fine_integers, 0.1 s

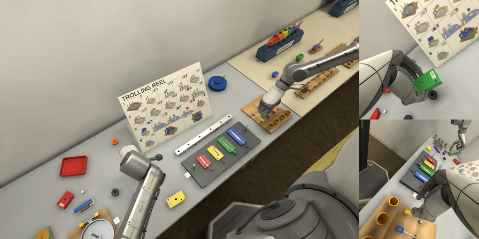R 421 -307 87, -1 1 -100, -1 100 1, 11, tips 15 31 134, 17 70 135, 7 47 80, -11 43 71. L 575 338 110, 0 1 -100, -99 13 0, 34, tips 14 -24 134, 26 -75 135, 7 -75 135, -12 -47 60. Base. Camera 157 421 952, 47 -35 -81, -60 -80 -1
42077,-30737,8737,79,-31365,-121,1123,1537,3118,13409,1663,7013,13548,692,4710,8012,-1060,4334,7125,57460,33784,11010,-20675,23614,86,3449,1422,-2408,13403,2561,-7460,13504,680,-7495,13498,-1152,-4669,6025,0,0,0

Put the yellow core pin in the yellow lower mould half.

42202,-31436,6027,139,-31353,-14,1115,1505,3131,13407,1623,6975,13542,674,4737,7999,-1059,4333,7135,55552,27549,11015,-18026,25789,32,1952,1322,-4808,12703,2427,-6348,13207,649,-6218,13017,-1105,-4616,6063,-1,-20,2
